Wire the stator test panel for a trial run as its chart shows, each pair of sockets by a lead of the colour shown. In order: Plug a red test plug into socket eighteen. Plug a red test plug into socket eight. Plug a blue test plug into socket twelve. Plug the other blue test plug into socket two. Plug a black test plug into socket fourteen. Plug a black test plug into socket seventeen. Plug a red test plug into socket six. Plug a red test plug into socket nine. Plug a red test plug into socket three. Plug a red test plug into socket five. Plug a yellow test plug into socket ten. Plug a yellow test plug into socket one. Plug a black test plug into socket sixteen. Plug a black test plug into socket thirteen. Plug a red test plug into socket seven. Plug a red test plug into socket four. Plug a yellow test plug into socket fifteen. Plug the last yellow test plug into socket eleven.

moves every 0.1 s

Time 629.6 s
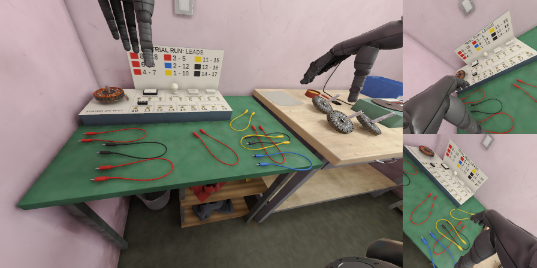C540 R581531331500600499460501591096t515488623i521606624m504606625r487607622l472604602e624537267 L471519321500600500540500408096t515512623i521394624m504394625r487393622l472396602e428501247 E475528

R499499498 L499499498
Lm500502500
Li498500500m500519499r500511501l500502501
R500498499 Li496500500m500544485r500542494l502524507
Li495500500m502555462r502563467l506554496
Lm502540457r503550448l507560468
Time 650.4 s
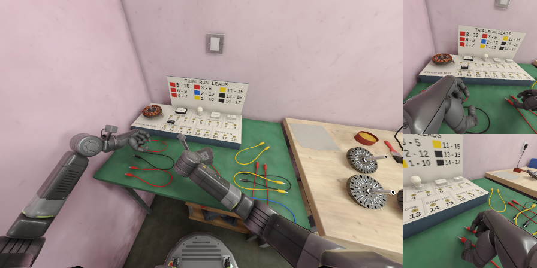C546 R496647347480585548592500539011t518528607i518565608m506543574r490540566l479539559e546629272 L440621344567574502503500400011t518472606i518434608m506457574r490460566l479461560e384613249 E500545

R500520500497517500500e485490512
R501510500498511500500e491492510
R501505500e498495507
Re501498504
R501500499
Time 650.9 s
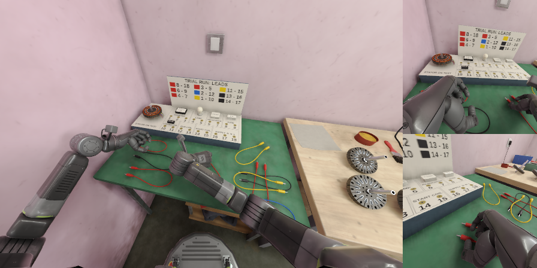C546 R496652347487586548596500527011t518528607i518565608m506543574r490540566l479539559e543626276 L440621344567574502503500400011t518472606i518434608m506457574r490460566l479461560e384613249 E500545

hold
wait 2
R499505501500498500500e504498504
R499511502500497500500e507496507
R500512502e508496508
R501508500500499500500t500503500i500497500e505496506
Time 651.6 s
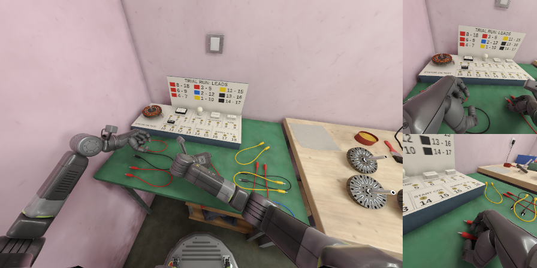C546 R496655348485587548596500529011t518528607i518565608m506543574r490540566l479539559e545624278 L440621344567574502503500400011t518472606i518434608m506457574r490460566l479461560e383613249 E500545

R501505499t500505500i500495500e504497505
R501503499e503497504
Rt500503500i501495500e501498503
R501501500i501495500
Rt500502500i501495500
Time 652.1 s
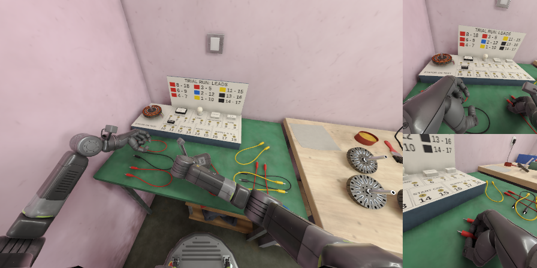C546 R496657348485587548595500530002t518534607i519559608m506543574r490540566l479539559e547623279 L440621344567574502503500400011t518472606i518434608m506457574r490460566l479461560e383613249 E500545

R501502499t500502500i500495500
R500501499t500499499i500499499
Rt500503497i500496497m500500498r500500498l500500499
Rt500507496i501493496m500500497r500500497l500500497
Rt501508496m500500497r500500497
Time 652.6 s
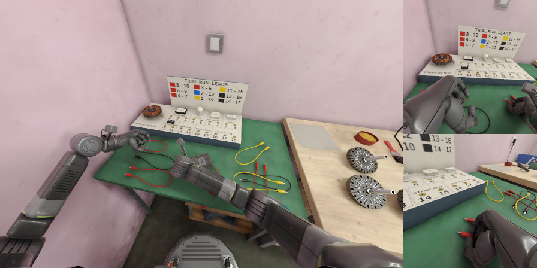C546 R496658348485587548595500530000t518535605i519556607m506543572r490540565l479539558e546624279 L440621344567574502503500400011t518472606i518434608m506457574r490460566l479461560e383613249 E500545

Rt501508496i502491496m500500497r500500497l501500497
R501498499m500500497r500500497
R501495500m500500497r500500497l501501498
R501491500t500506498i500494497m500500497r500500497l500500498
R501488500t500503499i500496498m500500497r500500497l500500498
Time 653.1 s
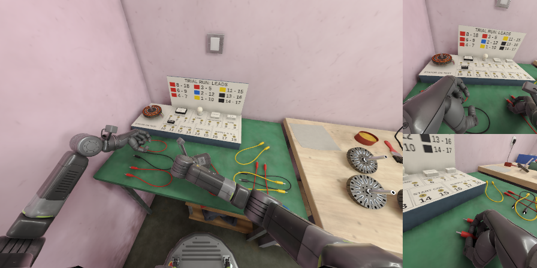C546 R496656348485587548595500530000t518535606i519556608m506544568r491540560l479540554e546623279 L440621344567574502503500400011t518472606i518434608m506457574r490460566l479461560e383613249 E500545

R501487499499497500500m500500497l500500498
R502487500496491499500m500500497r499501498
R503487500493484497500m500501498l500501499
R503487500490477495500e521490513
R502487500488473493500r500502499l500501499
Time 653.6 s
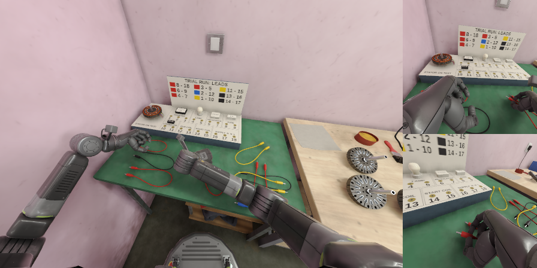C546 R496650347480591537588500548001t518534606i519556608m506544564r490540557l479540552e552621282 L440621344567574502503500400011t518472606i518434608m506457574r490460566l479461560e384613249 E500545

R502487500488472491500
R502487500489472490500
R502487499491472490500
R502487499492472490500e516483515
R502487499492472489500e515481516
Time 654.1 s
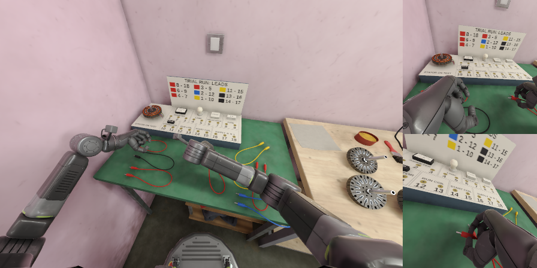C546 R496645346485598511555500583001t518534606i519556608m506544564r490542557l478541551e561614289 L440621344567574502503500400011t518472606i518434608m506457574r490460566l479461560e383613249 E500545

R502487499493472487500e512480515
R502487499495472487500e511481513
R502487499497472487500e511481512
R503487498498472486500
R504488498499472486500
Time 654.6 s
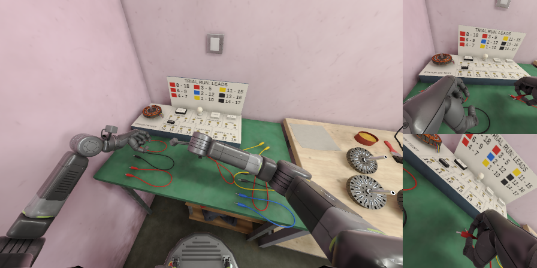C546 R498639346506600500511500599001t518534606i519556608m506544564r490542557l478541551e567605296 L440621344567574502503500400011t518472606i518434608m506457574r490460566l479461560e383613249 E500545

R504488498500472486500
R504488498502472486500
R503487497503472486500
R504488496504472487500
R505488496505472487500e516482506
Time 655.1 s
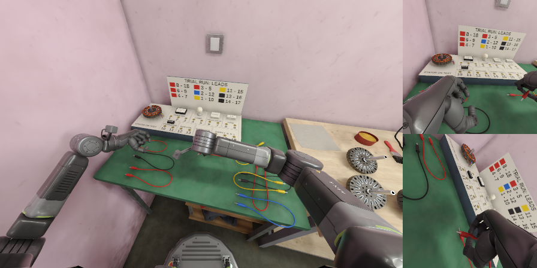C546 R500633345528595511463500593001t518534606i519556608m506544564r490542557l478541551e573597299 L440621344567574502503500400011t518472606i518434608m506457574r490460566l479461560e383613249 E500545

R506489496507472488500e519482504
R506489496508472489500e520483502
R506490495509473490500e522486498
R507490494510473490500e525486496
R508491494511472491500e526485494
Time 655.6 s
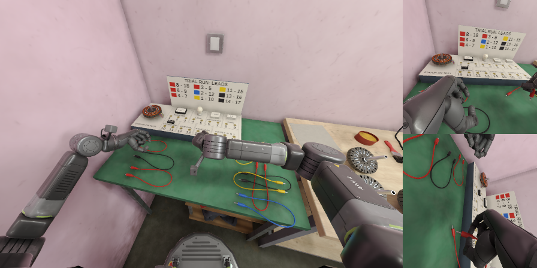C546 R503628344534585539424500565001t518534606i519556608m506544564r490542557l478541551e583588300 L440621344567574502503500400011t518472606i518434608m506457574r490460566l479461560e383613249 E500545

R508491494512472492500
R509493494512472494500t501503499i500495497r500501500l500501500
R510493493513472495500
R511495493513473496500t501505498i501494496m500501499r500501499
R511496493514473498500
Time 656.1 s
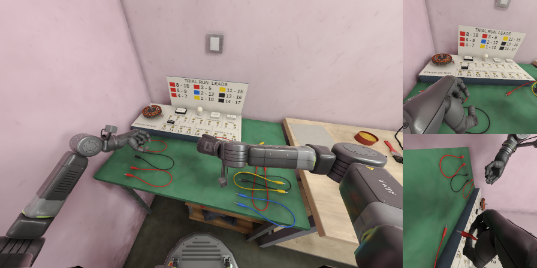C546 R506624343516570569403500523001t518534606i519556608m506545564r490543557l478542551e599582293 L440621344567574502503500400011t518472606i518434608m506457574r490460566l479461560e383613249 E500545

R511497493512475499500t500506498i501493496
R511497492510479500500t501507497
R508497494507486500500t500506498i501494497
R504499497503493500500t500503499i501496498
R501500499501498500500
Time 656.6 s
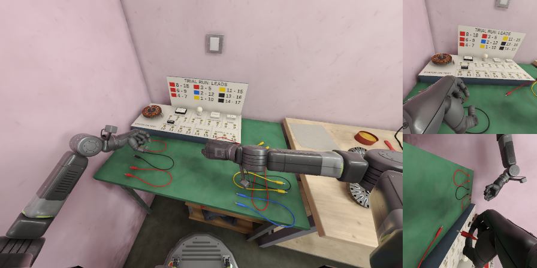C546 R509623340494559581400500492001t518535606i519556608m506545563r490543556l478542551e610578285 L439621344567574502503500400011t518472606i518434608m506457574r490460566l479461560e383613249 E500545

hold
hold
hold
B500501493
B500504480
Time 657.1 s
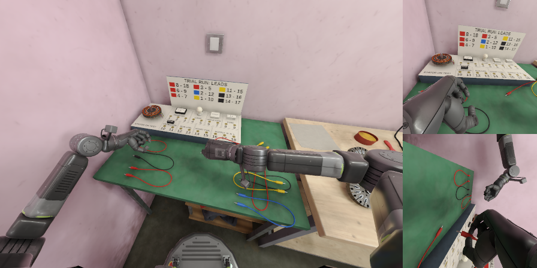C546 R509623341494559581400500492001t518534606i519556608m506545563r490543556l478542551e610579285 L439621344567574502503500400011t518472606i518434608m506457574r490460566l479461560e383613249 E500545

B501508464
B501511451
B501513440
B501514433
B501515431
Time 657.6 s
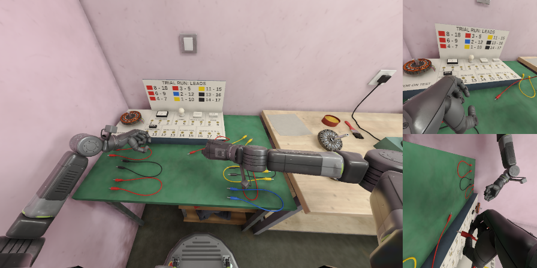C546 R509623341494559581400500492001t518534606i519556608m506545563r490543556l478542551e610579285 L440621344567574502503500400011t518472606i518434608m506457574r490460566l479461560e383613249 E500545

B501515430
B502514433
B502513440
B501511451
B500507465
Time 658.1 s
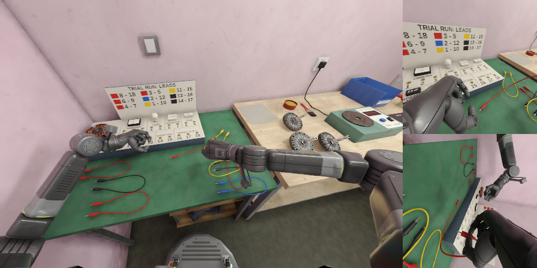C546 R509623340494559581400500492001t518534606i519556608m506545563r490543556l478542551e610579285 L440621344567574501503500400011t518472606i518434608m506457574r490460566l479461560e383613249 E500545

B500504480
hold
hold
hold
hold
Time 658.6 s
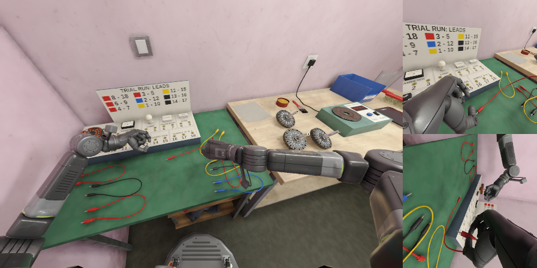C546 R509623341494559581400500492001t518534606i519556608m506545563r490543556l478542551e610579285 L439621344567574502503500400011t518472606i518434608m506457574r490460566l479461560e383613249 E500545

hold
R508499495501502500500
R517499491502504500500
R530499485503506500500
R539499481503506501500
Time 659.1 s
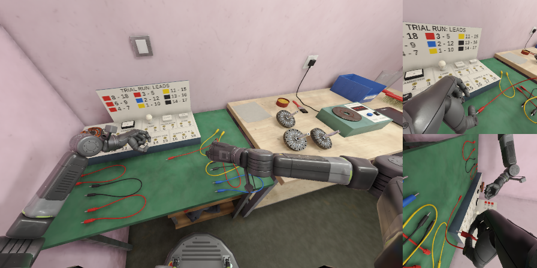C546 R515623338498557582400501497001t518534606i519556608m506545563r490543556l478542551e614580279 L440621344567574502503500400011t518472606i518434608m506457574r490460566l479461560e383613249 E500545

R547499478503506500500
R548499480503506500500
R534498493502506500500
R514499510502506500500
R488499527502506500500t500504498i501495496
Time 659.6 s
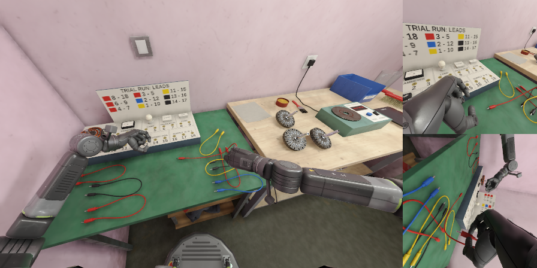C546 R533622333506553584400500507001t518534606i519556608m506545563r490543556l478542551e624578264 L439621344567574502503500400011t518472606i518434608m506457574r490460566l479461560e382613249 E500545

R468500536503506499500e470518543
R457499538503506499500t500506498i501493496e459520551
R455499538503506500500t500507498e455519548
R455499536502506500500t500508497i501492495
R456499536503506500500i502491494
